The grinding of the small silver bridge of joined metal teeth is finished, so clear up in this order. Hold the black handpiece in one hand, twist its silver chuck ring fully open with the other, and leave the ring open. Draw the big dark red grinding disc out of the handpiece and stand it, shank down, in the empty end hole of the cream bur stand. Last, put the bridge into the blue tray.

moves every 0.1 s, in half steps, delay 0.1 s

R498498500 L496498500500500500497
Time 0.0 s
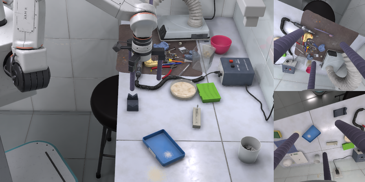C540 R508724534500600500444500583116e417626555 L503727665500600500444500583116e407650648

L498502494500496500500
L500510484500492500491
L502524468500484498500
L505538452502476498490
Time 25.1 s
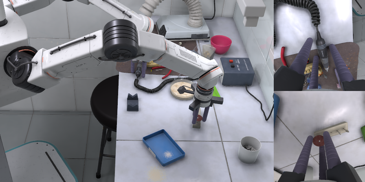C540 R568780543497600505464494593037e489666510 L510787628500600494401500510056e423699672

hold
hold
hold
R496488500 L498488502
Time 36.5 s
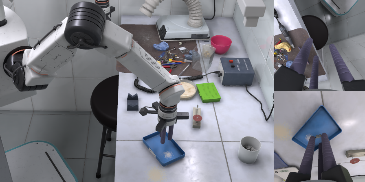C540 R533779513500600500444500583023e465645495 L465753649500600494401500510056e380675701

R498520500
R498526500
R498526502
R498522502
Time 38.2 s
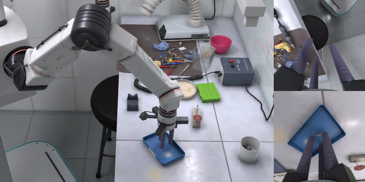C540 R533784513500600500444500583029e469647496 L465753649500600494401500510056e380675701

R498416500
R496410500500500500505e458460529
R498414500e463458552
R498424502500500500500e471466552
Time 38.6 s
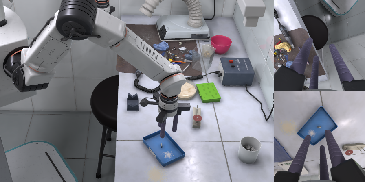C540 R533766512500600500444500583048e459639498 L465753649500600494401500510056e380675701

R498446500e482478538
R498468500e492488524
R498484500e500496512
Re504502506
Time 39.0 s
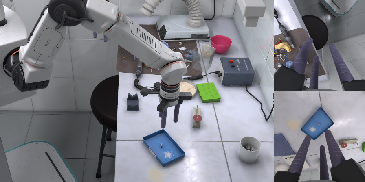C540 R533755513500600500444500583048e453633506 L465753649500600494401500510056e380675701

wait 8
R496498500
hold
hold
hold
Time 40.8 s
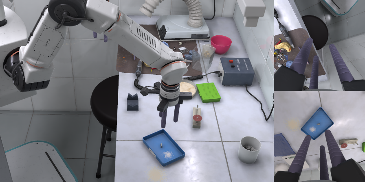C540 R533755513500600500444500583048e453633507 L465753649500600494401500510056e380675701

hold
hold
hold
hold
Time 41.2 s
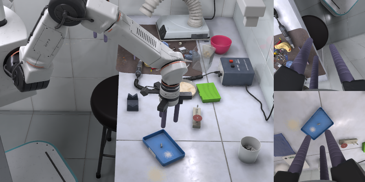C540 R533755513500600500444500583048e453633507 L465753649500600494401500510056e380675701

done
